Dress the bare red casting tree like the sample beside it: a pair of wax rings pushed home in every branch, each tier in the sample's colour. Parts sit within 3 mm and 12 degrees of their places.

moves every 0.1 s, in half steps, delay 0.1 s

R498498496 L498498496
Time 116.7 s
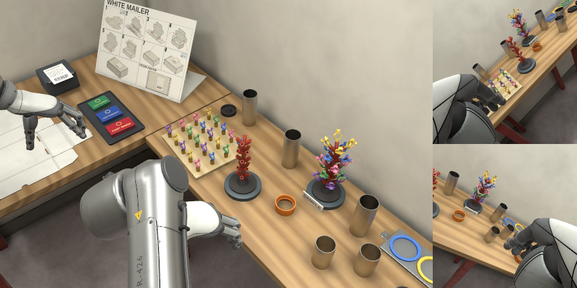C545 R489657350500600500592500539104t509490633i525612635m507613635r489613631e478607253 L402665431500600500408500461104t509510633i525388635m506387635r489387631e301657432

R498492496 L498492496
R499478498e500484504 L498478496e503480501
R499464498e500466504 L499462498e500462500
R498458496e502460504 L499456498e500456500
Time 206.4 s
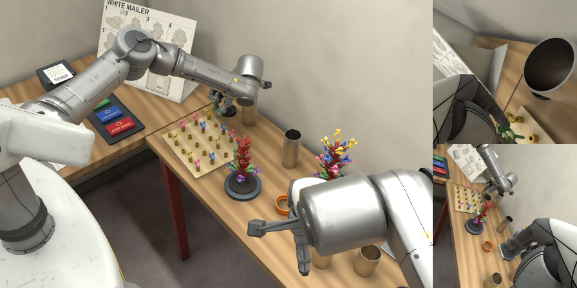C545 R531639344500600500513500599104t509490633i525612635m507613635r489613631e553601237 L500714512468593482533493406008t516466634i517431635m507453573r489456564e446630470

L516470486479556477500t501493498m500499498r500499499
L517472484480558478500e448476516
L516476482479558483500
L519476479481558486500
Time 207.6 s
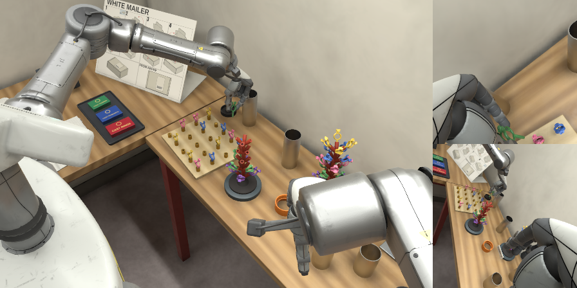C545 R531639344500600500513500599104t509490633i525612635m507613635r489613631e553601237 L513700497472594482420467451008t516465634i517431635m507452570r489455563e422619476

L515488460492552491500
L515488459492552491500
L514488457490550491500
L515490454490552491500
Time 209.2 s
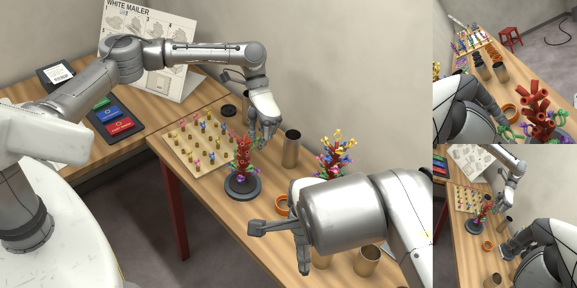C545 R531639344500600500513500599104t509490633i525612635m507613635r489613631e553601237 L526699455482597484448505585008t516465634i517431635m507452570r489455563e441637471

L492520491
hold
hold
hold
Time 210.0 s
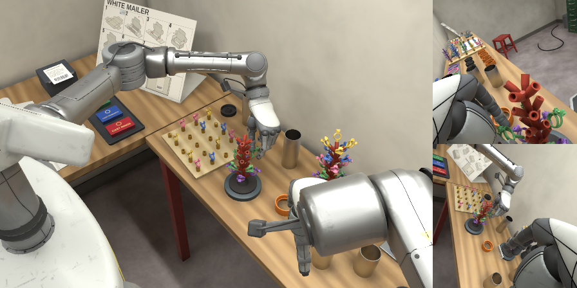C545 R531639344500600500513500599104t509490633i525612635m507613635r489613631e553601237 L526704452483597482450508587008t516465634i517431635m507452570r489455563e441641471

L493504499
L492506497
L491506495
hold
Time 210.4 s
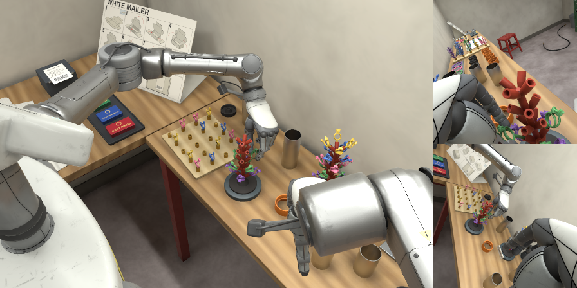C545 R531639344500600500513500599104t509490633i525612635m507613635r489613631e553601237 L525705451483597480448508585008t516465634i517431635m507452570r489455563e439642472

hold
hold
L495504498499500503500
L494508496498500505500
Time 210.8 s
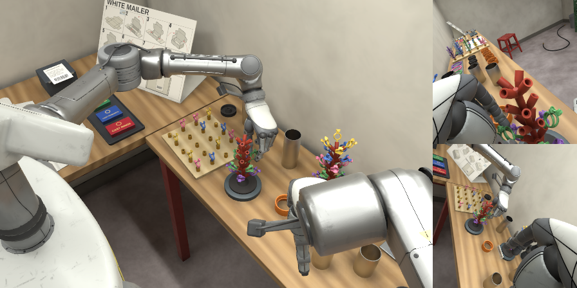C545 R531639344500600500513500599104t509490633i525612635m507613635r489613631e553601237 L524705451483597480448508585008t516465634i517431635m507452570r489455563e438642472

L494508496498500505500
L495506498497500503500
hold
hold
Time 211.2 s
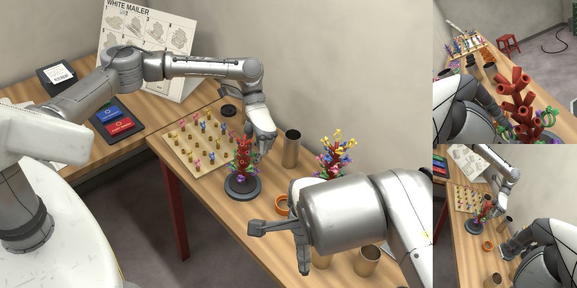C545 R531639344500600500513500599104t509490633i525612635m507613635r489613631e553601237 L523707450480595478447508585008t516465634i517431635m507452570r489455563e439644471

hold
hold
L497500499
L496500500
hold
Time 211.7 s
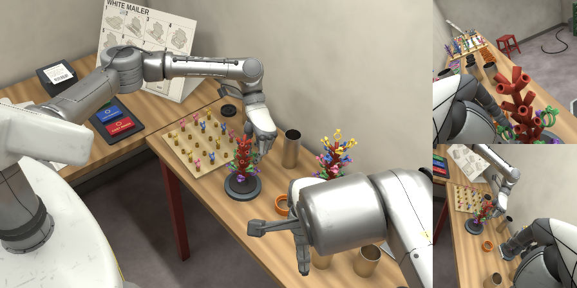C545 R531639344500600500513500599104t509490633i525612635m507613635r489613631e553601237 L523707450480595478447508585008t516465634i517431635m507452570r489455563e439644471

hold
hold
Lt501497499i500503499
Lt500501500i500501500
Li500499500
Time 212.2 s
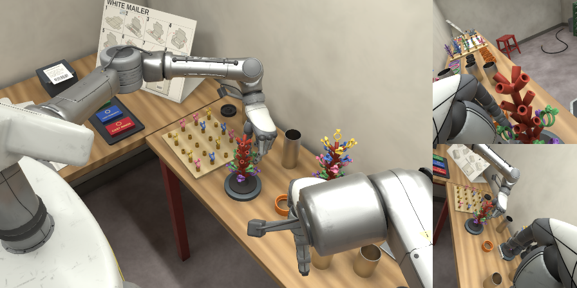C545 R531639344500600500513500599104t509490633i525612635m507613635r489613631e553601237 L523708451480595478447508585008t516465634i517431635m507452570r489455563e439644471

hold
Lt500501500i500499500
Li500499500
L503492501t500501500i500499500
L511480506
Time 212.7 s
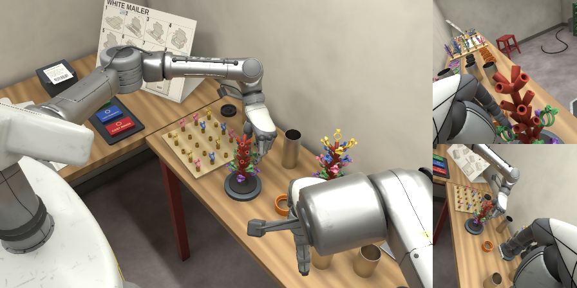C545 R531639344500600500513500599104t509490633i525612635m507613635r489613631e553601237 L523708451480595478447508585011t516467634i517429635m507452570r489455563e439644471

L516468512503500497500t500503500m500500502r500501504e522482495
L519460518506502489500r500501506e513476499
L505466531513502475500m500502505r500501506
L477480547520502461500m499501504r500501504
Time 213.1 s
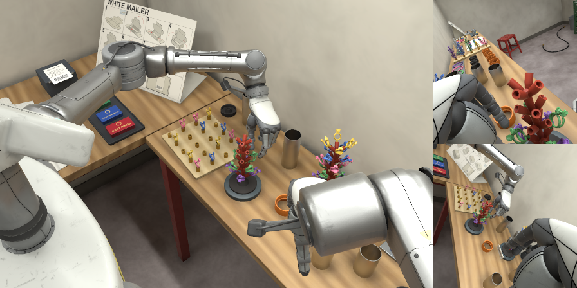C545 R531639344500600500513500599104t509490633i525612635m507613635r489613631e553601237 L527702453483597480448509585013t515470634i517428635m507452572r489456566e441640471

L448494566522502455500r500501503
L430504581522502455500m500500502e382504525
L425512587520500461500m500500502r500500501e387504517
L423516588517498469500m500500502e397504508
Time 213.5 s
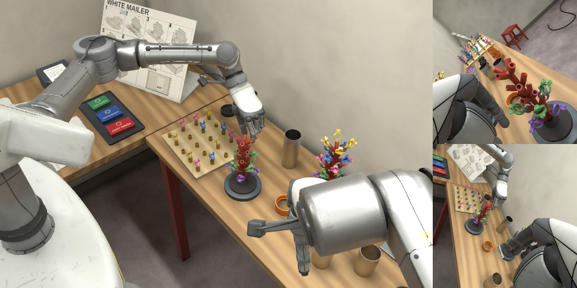C545 R530639344500600500513500599104t509490633i525612635m507613635r489613631e553601237 L519700467513599496452510587013t515470634i517428635m507453576r489457571e420639477

L422518586515498474500m500500502e411512502
L420518587514498477500m500500502e418510497
L418520586513498479500m500500502e430512494
L420520585511496480500m500499502e438510492
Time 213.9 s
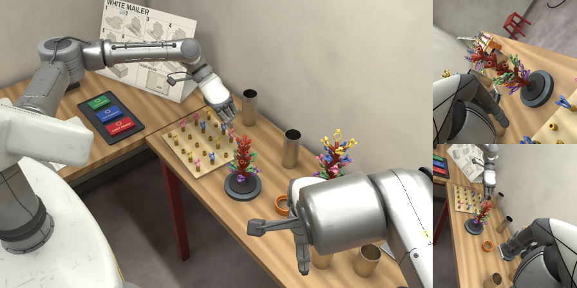C545 R531639344500600500513500599104t509490633i525612635m507613635r489613631e553601237 L504704487534594508453510588013t515470634i517428635m507454578r489457571e398640478

L422522582508496483500e453512492
L427524578508498488500e469516494
L439524564509498490500
L450526550506498493500
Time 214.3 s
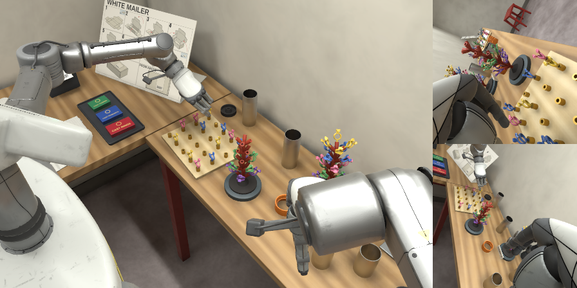C545 R530639344500600500513500599104t509490633i525612635m507613635r489613631e553601237 L487709506545588515453510588014t515470634i517428635m507453580r489457571e386642476

L465526535505500496500
L483524516
L493518505
L499506498500498500500
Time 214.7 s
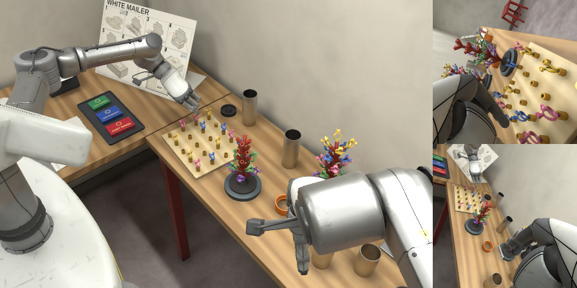C545 R530639344500600500513500599104t509490633i525612635m507613635r489613631e553601237 L480715514549585517453509588014t515470634i517428635m507453580r489457571e384646475

hold
hold
hold
hold
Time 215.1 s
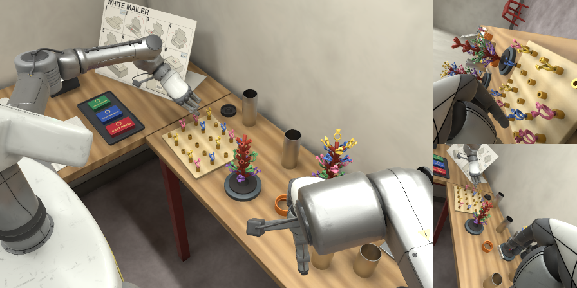C545 R530639344500600500513500599104t509490633i525612635m507613635r489613631e553601237 L480716514549585518452509587014t515470634i517428635m507453580r489457571e384647475

hold
L500498496
hold
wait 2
L499520498
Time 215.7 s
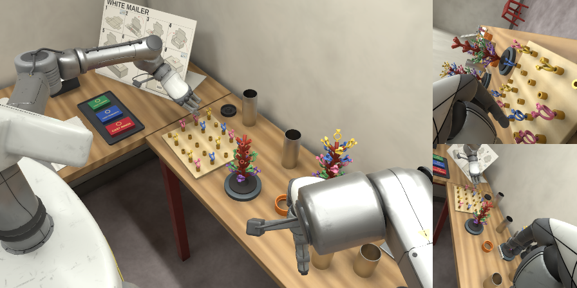C545 R530639344500600500513500599104t509490633i525612635m507613635r489613631e553601237 L480716514549585518452509587014t515470634i517428635m507453580r489457571e384647475

L499542498
L501544497
L500530500502500499500e515514500
L499514498
